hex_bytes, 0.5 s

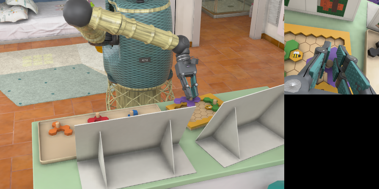R 204 756 1404, 19 74 -65, -96 -1 -29, 15. Camera 853, -1 47 88, 100 2 0

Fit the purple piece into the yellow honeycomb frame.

7CC7DE8378038007F7DEE
